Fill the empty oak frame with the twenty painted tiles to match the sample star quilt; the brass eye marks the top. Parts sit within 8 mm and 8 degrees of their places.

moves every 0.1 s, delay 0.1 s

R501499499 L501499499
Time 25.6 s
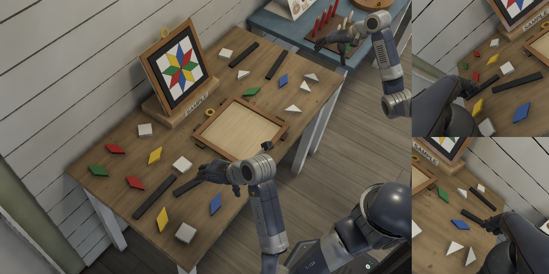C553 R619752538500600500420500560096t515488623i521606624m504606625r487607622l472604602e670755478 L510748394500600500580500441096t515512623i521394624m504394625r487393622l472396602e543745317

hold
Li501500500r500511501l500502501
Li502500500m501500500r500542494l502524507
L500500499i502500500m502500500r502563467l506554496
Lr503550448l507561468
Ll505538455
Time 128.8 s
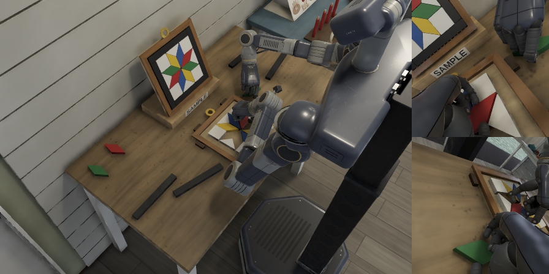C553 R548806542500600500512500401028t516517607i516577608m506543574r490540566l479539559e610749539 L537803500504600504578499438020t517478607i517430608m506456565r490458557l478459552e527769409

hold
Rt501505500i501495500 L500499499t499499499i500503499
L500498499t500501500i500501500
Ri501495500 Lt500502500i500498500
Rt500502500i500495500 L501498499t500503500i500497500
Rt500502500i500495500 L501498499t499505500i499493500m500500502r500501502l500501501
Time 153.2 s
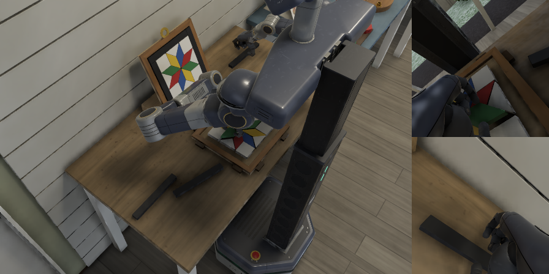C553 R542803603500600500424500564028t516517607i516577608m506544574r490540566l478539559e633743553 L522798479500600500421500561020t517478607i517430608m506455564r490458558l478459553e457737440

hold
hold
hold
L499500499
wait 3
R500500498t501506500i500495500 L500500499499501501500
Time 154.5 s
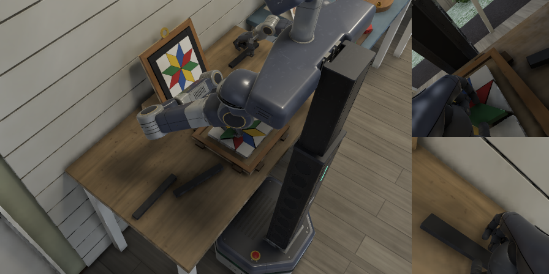C553 R542804602500600500423500564021t517522606i517572607m506544574r490540565l479539559e633744552 L522800479497600495421501561020t517478607i517430608m506455564r490458558l478459553e458737443

R501503499t500502499i501495499m500500498r500501498l500500499 L500504499
R501503499t500502500i500499500m500501500r501500500l500500501 L499504499
R500502499i500501500r500499501l500500501 L499504498
L499503498
Rm500500501 L500503498
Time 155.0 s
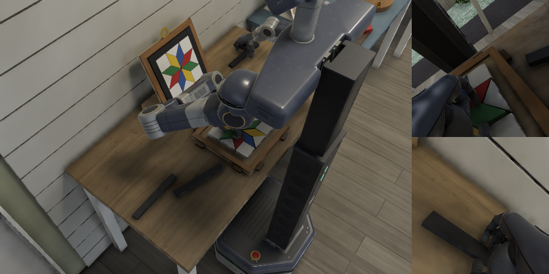C553 R542806602500600500424500564019t516523606i517570607m506544574r490540566l479539560e632744552 L522802479497600494421501561020t517478607i517430608m506455564r490458558l478459553e458738443

L500503498
L500502498
hold
L500500499
hold
hold
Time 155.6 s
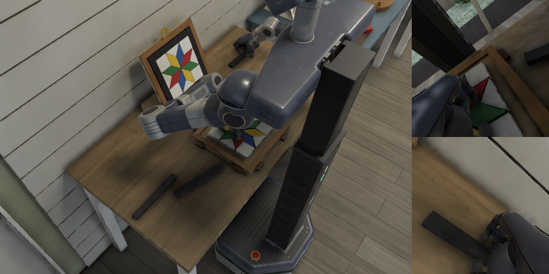C553 R542806602500600500424500564019t516523607i517571608m506544574r490540566l479539560e632744552 L521803479497600494421501561020t517478607i517430608m506455564r490458558l478459553e458738443

hold
hold
R499499497
hold
R500499498
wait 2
R501499500t501505500i500495500 Lt500499500i500503499
R502500500 L500499499t500499500i500501500
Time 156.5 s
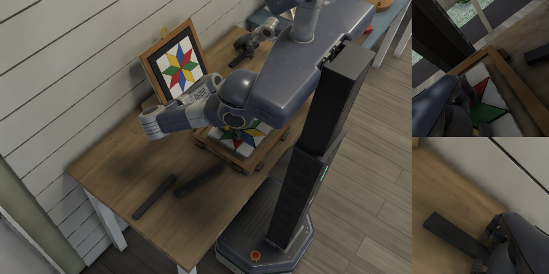C553 R542806602500600500424500564018t517524607i517570608m506544574r490540566l479539560e632745552 L521803479497600494421501561020t517478607i517430608m506455564r490458558l478459553e458738443

R501500500i501495500 L500498499t500501500i500499500
Ri500495500 Lt500503500i500497500
Rt500501500i500495500 L500498498t499505500i500495500
Ri500498500 L500498498i499495500m500501504r500501503l500500502
Rt500500499i500499499m500500499r500501499l500500499 L500497499m500501507r500501504l500500503
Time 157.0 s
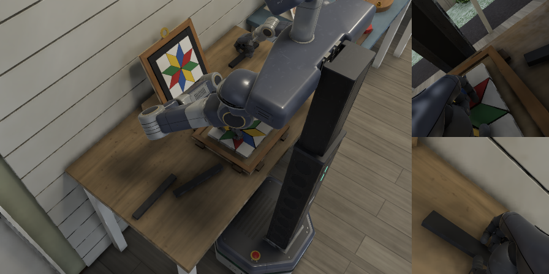C553 R542806602500600500424500564011t517528607i518564608m506544574r490540566l479539560e632745552 L521802479497600494421501561027t516482607i517425608m506456565r490459558l478459553e458738443

Rt500502498i501497498m500500497r500500497l500500497 L500495499m500501507l500501503
Rl501500497 L497493498500498500500m500500505r500500502l500500503
R501498499t501504499i501495499m500500497r500500497 L493492497500494500500m500500503r500500502
R500493499t500503499m500500497r500500497l501501498 L486493496501489500500r500500502l500500502e492493478
R500487498m500500497r500500497l500500498 L479494494501484501500m500500501r500500502
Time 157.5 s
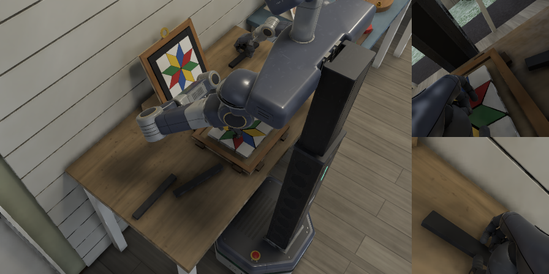C553 R542805603500600500424500564010t518528607i518564608m506544570r490540562l479539556e633744552 L518799478497600494416501554028t516483607i516424608m506457573r490459563l478459557e456736438

R499480493m500500497r500500497l500500498e505492503 L472496492501479501500r500500502
R499475486m500500497l500500498e506491501 L469498492501476501500r500500502l501500501
R498476475e507497495 L467500491501475501500
R497481465m500500497r500501498l500501498e506503490 L467500491501475501500l501501501
R494489454e505507487 L467500492501474501500
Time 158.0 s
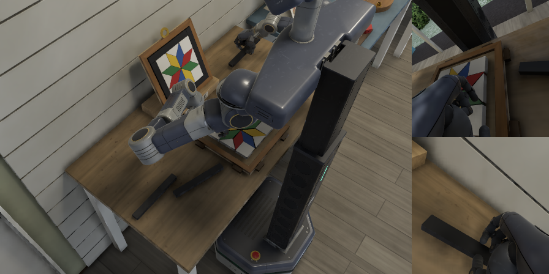C553 R541794592500600500424500564010t518529607i518564608m506544566r490540559l479540553e636742550 L501798474498600495401499512028t516483607i516424608m506457574r490459565l479460559e456733412

R492496448500499500500e504501493 L467500492501474502500
R490499445m500501500r500502499l500501499e503493504 L466500492501475502500
R490499445e498491513 L466500492501475501500
R488500446499499500500e490495519 L467500493501474501500
R487500446e481501522 L468500493501474501500
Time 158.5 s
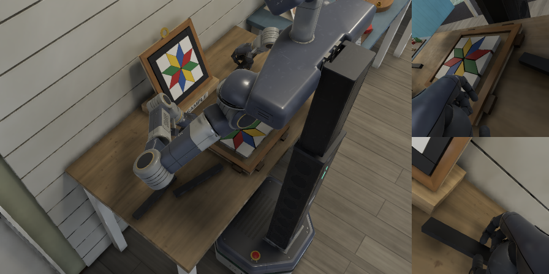C553 R536793563500600500423500563010t518529607i518563608m506545565r490542557l478541552e635741552 L482798470498600496407497462028t516483607i516424608m506457574r490459566l479461559e464731391

R485499446e473516513 L467500492501475501500
R483499446e467532501 L467500492501475501500
R482500447500499500500e462539492 L468500492501474501500
R481500448 L467500492501474501500
R479500449e451536485 L467499493501475501500
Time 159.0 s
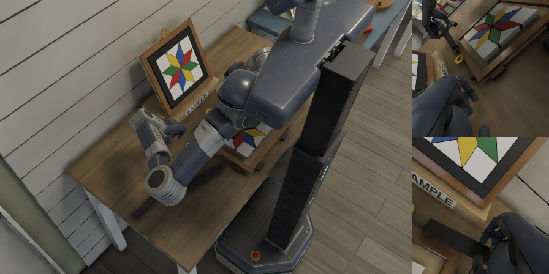C553 R526793533499600500422499563010t518529606i518563608m506545565r490542557l478541552e617757552 L463798466499600497437497423028t516483607i516424608m506457574r490459566l479461559e473732380

R477500450500499500500e449533480 L468499493501475501500
R475501451e453532467 L468500492501474501500
R475502452e459528459 L467500492501474501500
R478503458e471522455 L468499492501475501500
R481504466500499500500 L468499493500475501500
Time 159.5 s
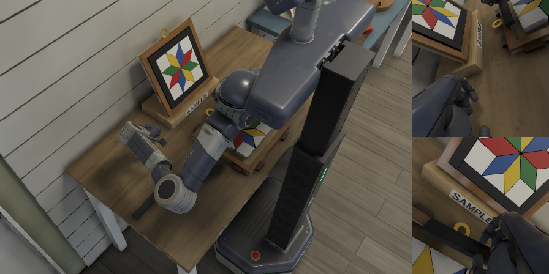C553 R513794507500600500422500562010t518529607i518563609m506545565r490542557l478541552e593773533 L445798461500600498481498402028t516483607i516424608m506457574r490459566l479461559e479733375

R487503478 L468499494500474501500
R493502487 L468499493501474501500e502498497
R497501495 L468499493501474501500
L468500493500474501500
L468500494500475500500
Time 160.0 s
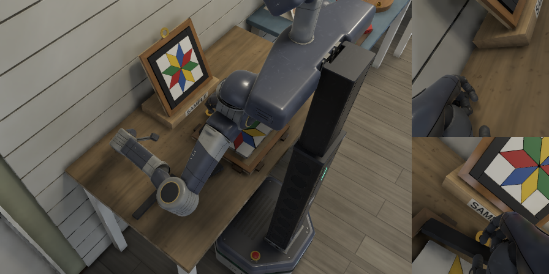C553 R508795500500600500421500562010t518529607i518564609m506545565r490542557l478541552e591776521 L424798457500600499535499406028t516483607i516424608m506457574r490459566l479461559e480732374

R501499500 L468500493501475500500
L468501493501474501500e493498505
L469502494500475501500
L473503494500478501500
L478504495500481500500
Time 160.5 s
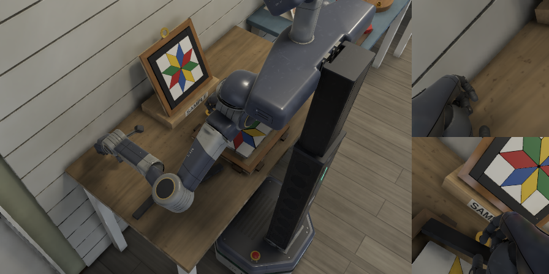C553 R508795500500600500421500561010t518529607i518564609m506545565r490542557l478541552e591776521 L407800453501600500573500431028t516483607i516424608m506457574r490459566l479461559e476732377

L485503497500487500500
Rt500502499i501495497 L492502499500493501500
L497500499500497501500
hold
hold
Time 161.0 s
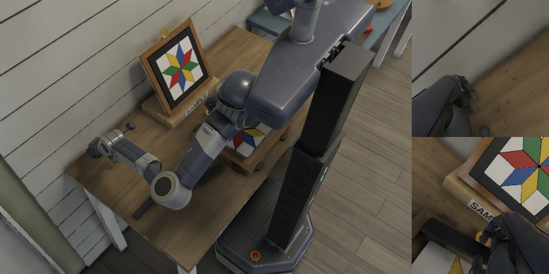C553 R508795500500600500421500561011t518528607i518563608m506545565r490542557l478541552e591776521 L403801452500600500579500439028t516483607i516424608m506457574r490459566l479461559e475734379

hold
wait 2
R502500501 L503499501
hold
R502500501
hold
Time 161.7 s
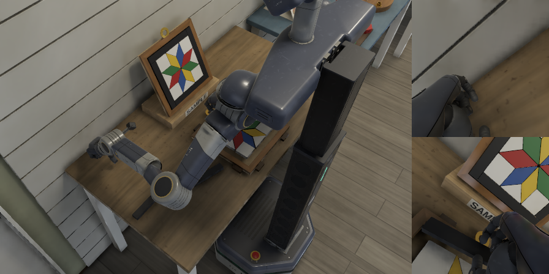C553 R509795500500600500421500561011t518528607i518564608m506545565r490542557l478541552e592775522 L404801452500600500579500439028t516483607i516424608m506457574r490459566l479461559e475734379

hold
hold
B495500500
B485500500
B474500500
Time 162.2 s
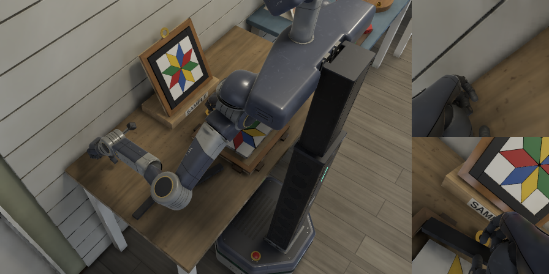C553 R510796499500600500421500562011t518528607i518564608m506545565r490542557l478541552e594775521 L405802451501600500579499439028t516483607i516424608m506457574r490459566l479461559e478734377

B464500499
B455500499
B448500499
B443500499
B438500499
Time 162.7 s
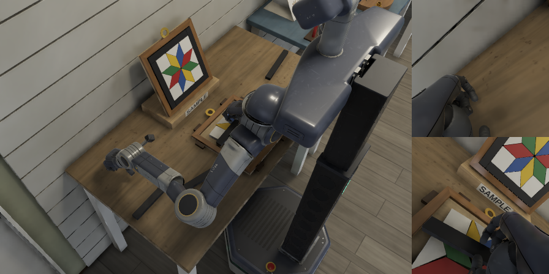C553 R531795483500600500421500562011t518528607i518564608m506545565r490542557l478541552e614775505 L426801435500600500579500439028t516483607i516424608m506457574r490459566l479461559e498734362

B435500500
B434500500
B435500499
B438500499
B442500499
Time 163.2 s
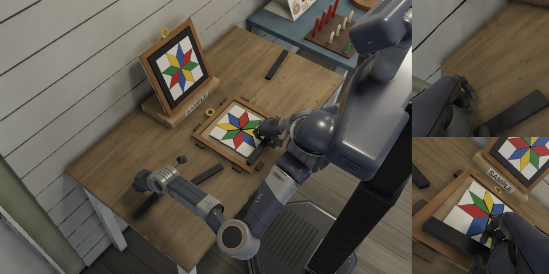C553 R560795461500600500421500562011t518528607i518564608m506545565r490542557l478541552e643775483 L455801414500600500579500438028t516483607i516424608m506457574r490459566l479461559e526734340

B447500499
B455500499
B464500500
B473500500
B483500500
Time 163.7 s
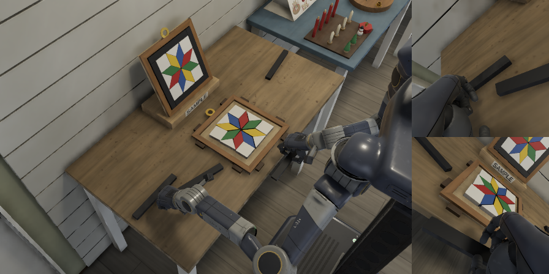C553 R578795446499600500422499562011t518528607i518564608m506545565r490542557l478541552e661775468 L473801399500600500579500438028t516483607i516424608m506457574r490459566l479461559e544734326

B493500500
hold
hold
hold
hold
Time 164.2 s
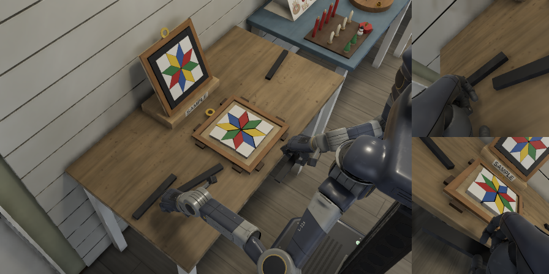C553 R579796446500600500422500562011t518528607i518564608m506545565r490542557l478541552e662775467 L473801399500600500579500438028t516483607i516424608m506457574r490459566l479461559e545734325

hold
R506498504 L482500514t500498499i500501499
R510498512 L461502529500499500500t500496499i500504499m500500499r500500499l500500499
R513497524 L453502536m500500501r500500501l500500501e464495547
R515496534 L457501533500499501500t500499500i500501500m500500501r500500501l500500501e469493547
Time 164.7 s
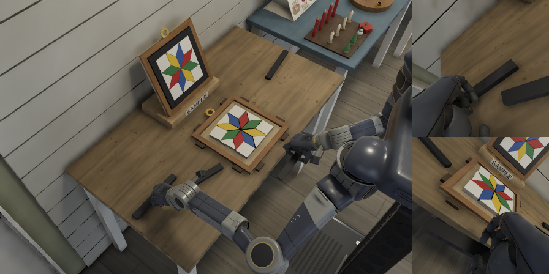C553 R583794453500600500422500562011t518528607i518564608m506545565r490542557l478541552e663773477 L457802410501600500579499439023t516479606i517427607m506457574r490459566l479461559e534733338

R505495544 L475499520t501497500i501503499m500500498r500500498l500500498
R490495549 L493498505t500500501i500501500m500500499r500501500l500501500
R478496540e500505489 Lt500499500i500503500r500500499l500500499
R471498530e489514468 L501499499500499501500t501499500i500500501m500500502r500500501l500500501
R469500525e480512475 Lt500498499i500502500m500500501
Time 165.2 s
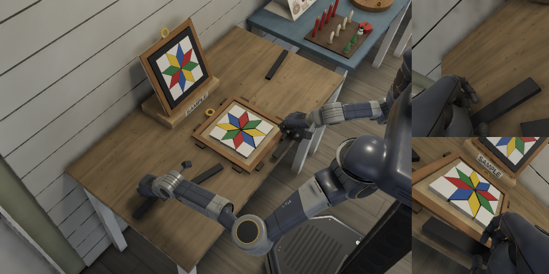C553 R575793473500600500422500562011t518528607i518564608m506545565r490542557l478541552e665772480 L453802413500600500580500440020t516478606i517429607m506457574r490460565l479461559e530732346

R469502522e474501505 Lt500499500i500500501
R468501520e469491528
R465499520 Li500499500
R458499521500499501500
R449499521
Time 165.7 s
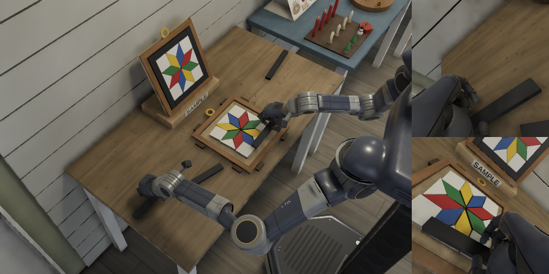C553 R552793487500600500421501561011t518528607i518564608m506545565r490542557l478541552e648767491 L453802414500600500580500440019t516477606i517429608m506457574r490460566l478461559e529732346

R444499521e451473524
R443499520e451471518
R443501519e452472509
R444504517e453472500
R450506515e458474494
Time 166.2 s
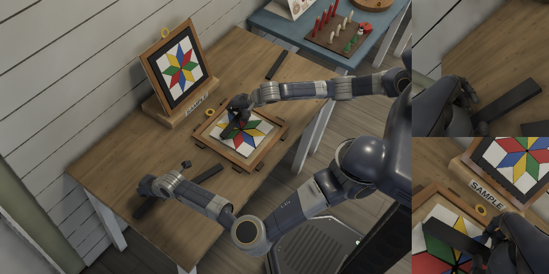C553 R523794496501600499421501561011t518528607i518564608m506545565r490542557l478541552e621752498 L453802413500600500580500440019t516477606i517429608m506457574r490460566l478461559e530732346

R459506512e464478491
R472506509e474484491
R483504505
R493502502
L502498500
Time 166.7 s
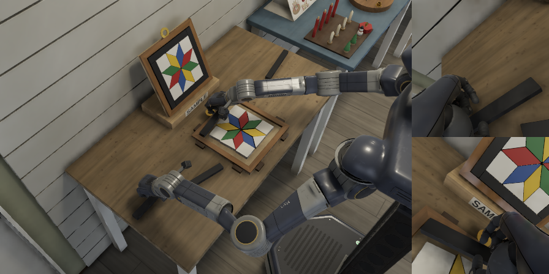C553 R508797500500600499421501561011t517528607i518564608m506545565r490542557l478541552e609744494 L453802413500600500580500440019t516477606i517429608m506457574r490460566l478461559e530732345

hold
hold
hold
R502501501498501503500 L501500500
R503503502495502505500 L501502501
R503503502493502506500 L502503502500501500500
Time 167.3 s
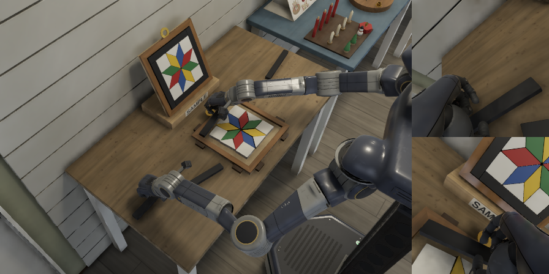C553 R508798500497600497421499562011t517528607i518564608m506545565r490542557l478541552e611746495 L453803413500600500580500440019t516477606i517429608m506457574r490460566l478461559e530733346

R503503502492501506500 L502502502
R503503502493501506500 L501502501
R503503501493502506500 L501503501
R502503501 L502503500
R502502501 L502503500
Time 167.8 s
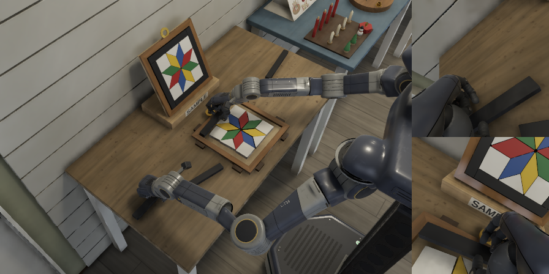C553 R509800501487598484423500564011t517528607i518564608m506545565r490542557l478541552e616750495 L453805414500600500579500439019t516477606i517429608m506457574r490460566l478461559e530734347

R501502500 L501503499
R501502500 L501502500
R502501500 L501501500
R503501499
R504500499
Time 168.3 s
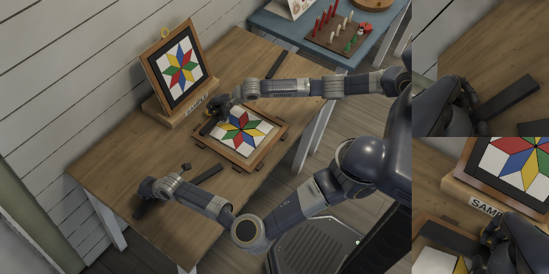C553 R509801501486598484423500564011t518528607i518564608m506545565r490542557l478541552e616750495 L453807414500600500579500439019t516477606i517429608m506457574r490460566l478461559e530734348

R504499499
R504499499
R503500499
R502501499
R502503499499500500500
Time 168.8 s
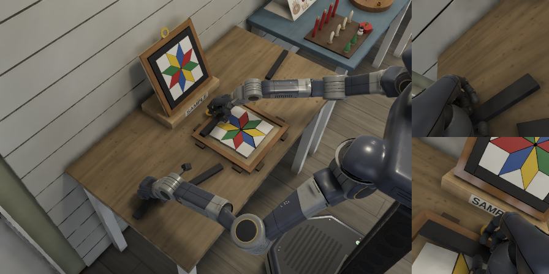C553 R510801500486598484423500564011t518528607i518564608m506545565r490542557l478541552e617751495 L453807414500600500579500439019t516477606i517429608m506457574r490460566l478461559e530734347

R501504500
R500504500
hold
hold
Ri500497499 L502499501t501497500i500503500
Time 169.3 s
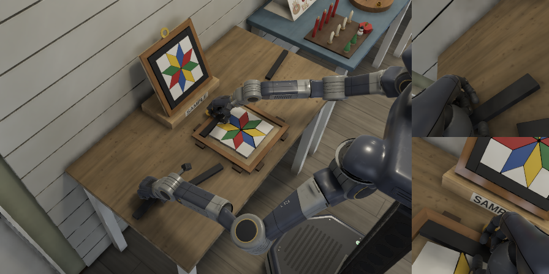C553 R510803500487598483423500564011t518528607i518564608m506545565r490542557l478541552e616751495 L453807414500600500579500439019t516477606i517429608m506457574r490460566l478461559e530734347

Rt500501499i500499499 Lt501495500i501505500
R502499500t500499500i500501500
R502498500t500497500i500502500 Li500505500
R501497501t500496501i500503500 Li500505500
R501497501t499495501i499506500m500499504r500498502l500499501 Lt500499500i500505500
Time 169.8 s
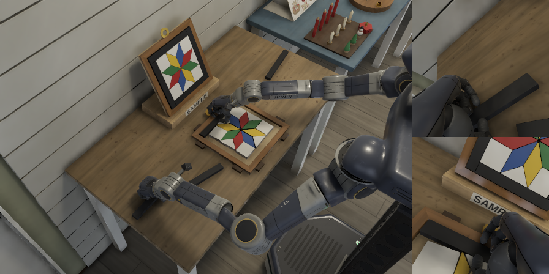C553 R510803500487598483423500564013t518527607i518565608m506545565r490542557l478541552e617751495 L453807414500600500579500439011t517472606i517435608m506457574r490460566l478461559e530735348

R502496500t499497500m500499506r500499504l500500503 Lt500501499i500501499
R502495500t499498499m500499507l500499504 Lt500498499i500502498m500500498r500500498l501500498
R505493504m500500505r500500502 L502499500m500500497r500500497
R509491509501499500500m500500503r500500502 L502498500t500496499i500504499m500500497l501500497
R517491518m500500502l500500502 L502493500m500500497r500500497
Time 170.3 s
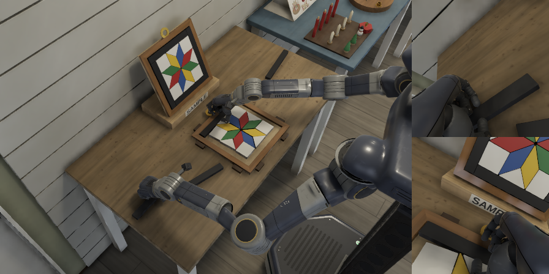C553 R511800501487598484423500564020t517522607i517571608m506544573r490541561l478540556e618751496 L453806414500600500579500439011t517472606i518436607m506457572r490460563l479461557e530734347

R524493527502498499500r500500502e519502514 L502486501i501505499m500500497r500500497l500500498
R530496535502497499500r500500502e524502516 L505479503500503500500i501505498m500500497l500500498
R535498541503497498500l500500501 L510475506500506500500m500500497r500500497l500500498
R537499543503498498500r500499503l501499502 L518476511500511500500
R537499543502498498500 L525480516500516500500m500500497r499499498l500499498e499494495
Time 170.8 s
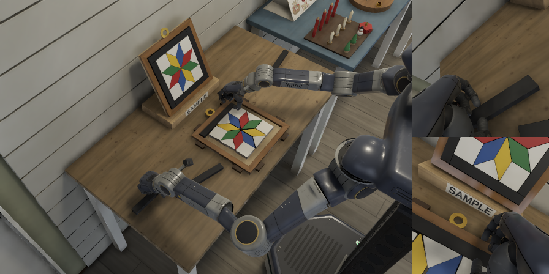C553 R526798519490599488421499561020t517522607i517571608m506543574r490541564l478540558e632754503 L456797416500600500575500434010t517471607i518436608m506457567r491460559l479461554e530731344

R537499543502497498500 L532488522500521500500e500498498
R537500543503497498500 L537495525500525500500e500503502
R537499543503497499500 L539498527501526499500m500499499r500498499l500499499e500506506
R537499543502497498500 L540499527500526499500e499506509
R537499543502498498500 L540499527500526500500e498505511
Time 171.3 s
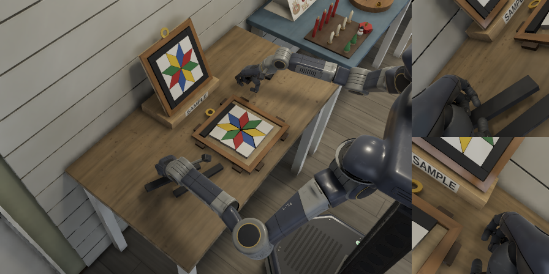C553 R545798544493599492417499556020t517522607i517571608m506543574r491540566l479539559e646754508 L474793429500600500540500408011t517471607i518436608m506456564r490458558l478459552e530732344

R537499543503498498500 L539499527500526500500e497505514
R537500543503497498500 L538499526500526500500e495504517
R536501543503497498500 L539499526501527499500e494503520
R536503543503498498500 L540500526501527499500e494503523
R536505541503498498500 L539501526500526500500e494503526
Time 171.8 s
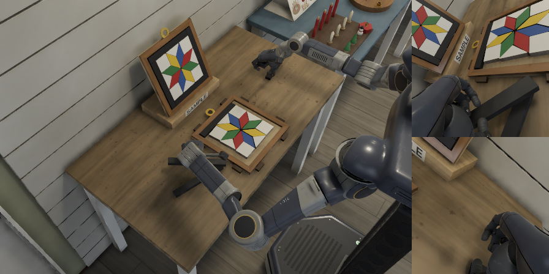C553 R565798568497600497415499552020t517522607i517571608m506543574r491540566l479539559e654750513 L495793444500600500490500400011t517471607i518436608m506456564r490458557l478459552e527734353

R532507536502498499500 L539503526500525500500e494503529
R526507530502498499500 L538504526500525500500e495502531
R518505520 L533506522500522500500e496502530
R511504511501499499500 L527506518500518500500e498502527
R505501504 L519505511500513500500e500502520
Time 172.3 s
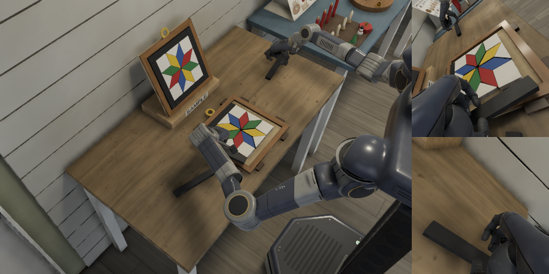C553 R579802585499600500413500549020t517522607i517571608m506543574r491540566l479539559e654746516 L515796459500600500447500415011t517471607i518436608m506456564r490458557l478459552e525735368

L512503506501508499500e500501513
L506502502e500501507
Le500501504
L500499499500500500500
L500499499
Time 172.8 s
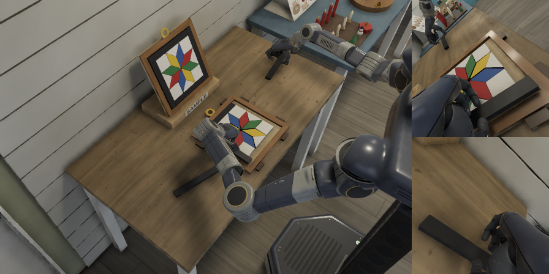C553 R580803586500600500413500549020t517522607i517571608m506543574r491540566l479539559e654746516 L519797462501600501438501421011t517471607i518436608m506456564r490458557l478459552e525735371

hold
R501499499
L500499498
L499500498
hold
L501499499
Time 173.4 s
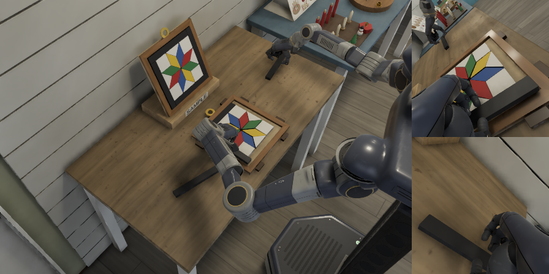C553 R580803586500600500413500549020t517522607i517571608m506543574r491540566l479539559e654746516 L519797461501600500438501421011t517471607i518436608m506456564r490458557l478459552e525735371

hold
hold
R500500498 L500501498499500500500
R500502498 L501503498498500498500
R500504498 L501504499498501496500
R500504497 L501504499498501496500
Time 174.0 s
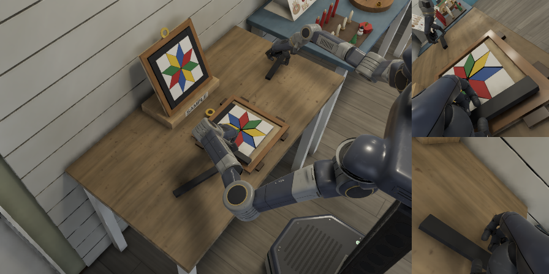C553 R580804586500600500413500549020t517522607i517571608m506543574r491540566l479539559e654746516 L519799461504600498438501422011t517471607i518436608m506456564r490458557l478459552e525736373

R500503497 L501503499498500497500
R501502498 L501502499
R501502499 L501502499
R501503499 L501502499
R500502499 L500502499
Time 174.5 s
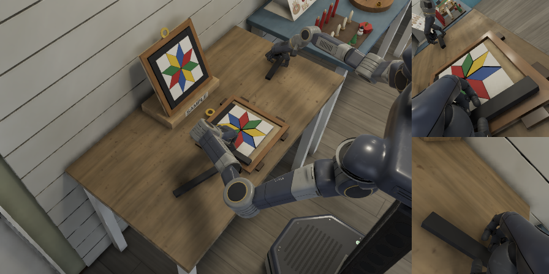C553 R580806585500600500413500549020t517522607i517571608m506543574r491540566l479539559e653747515 L519800461506600496438501422011t517471607i518436608m506456564r490458557l478459552e526736374

L500501500
L501500501
L502499501
L502499501
L502499502
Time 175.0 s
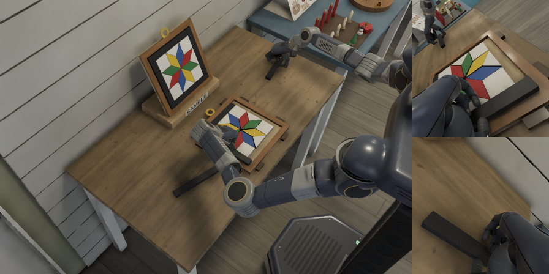C553 R580806585500600500413500549020t517522607i517571608m506543574r491540566l479539559e653747515 L520801462506600496438501422011t517471607i518436608m506456564r490458557l478459552e526736375

hold
L501500501
L501501501
L501503500
L501504498
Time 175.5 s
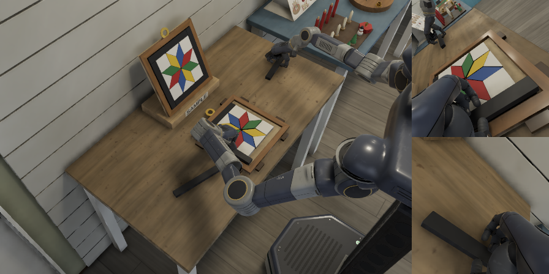C553 R580806585500600500413500549020t517522607i517571608m506543574r491540566l479539559e653747515 L520802463506600496438501422011t518471607i518436608m506456564r490458557l478459552e526737376

L501503497
L500502498
hold
hold
hold
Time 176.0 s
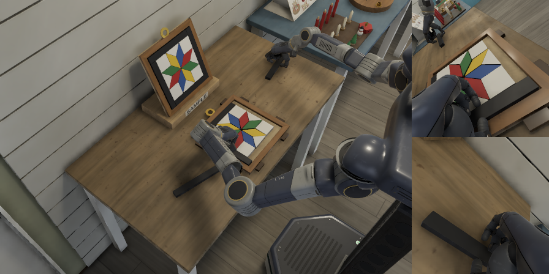C553 R580806585500600500413500549020t517522607i517571608m506543574r491540566l479539559e653747515 L520803463506600496438501422011t518471607i518436608m506456564r490458557l478459552e526737376

hold
L501499498
R500498497
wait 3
R501499500t500505500i500495500 Lt500499499i500503499
L500498499t499500500i500501500
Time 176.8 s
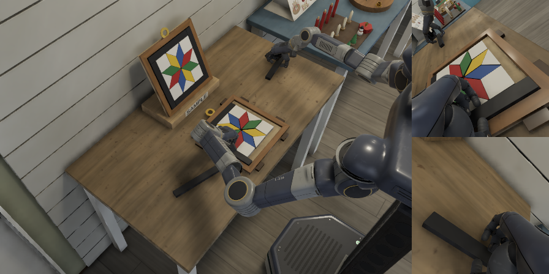C553 R580806585500600500413500549019t517523607i517571608m506543574r491540566l479539559e653747515 L520803462506600496438501422011t517471607i518436608m506456564r490458557l478459552e526738376

R501499500i501495500 Lt500502500i500498500
Rt501502500i501495500 L501498499t500503500i500497500
Rt501502500i501495500 L501498499t500506501i500493500m500500502r500501501l500500501
Rt500502500i500495500 L500498499t499504500i499495500m500501505r500500503
Rt500500499i500498499r500500499 L500496499i499497499m500500506r500500504l501502505
